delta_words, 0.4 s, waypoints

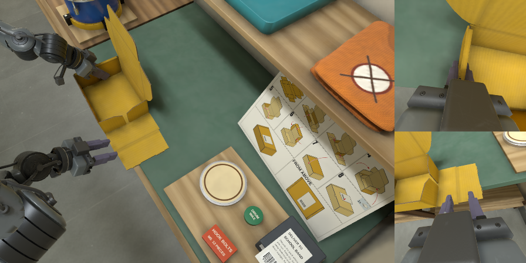R -265 777 387, 66 57 49, 56 7 -83, 38. L -341 814 710, 43 86 28, 53 1 -85, 13. Base. Camera 1638, 0 87 50, 100 1 0

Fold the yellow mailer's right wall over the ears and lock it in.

R right 7 down 70 near 37 tipaway 3 ccw 1 tipright 11 L left 3 down 10 away 1 tipaway 1 tipright 1 close 7 B500500500
